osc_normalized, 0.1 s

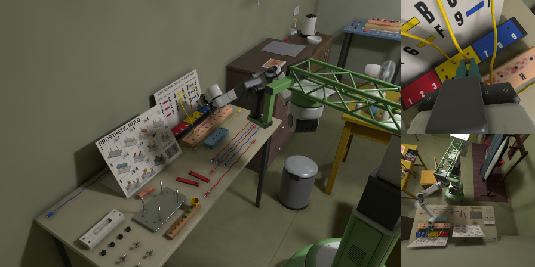R 1032 1 102, 65 -9 -76, -13 -99 1, 11. Base. Camera -275 1103 1086, 63 -53 -57, -65 -76 -1

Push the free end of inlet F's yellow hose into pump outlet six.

[0.049, -0.009, -0.032, 0.000, 0.000, 0.000, 0.99, 0.000, 0.000, 0.000]
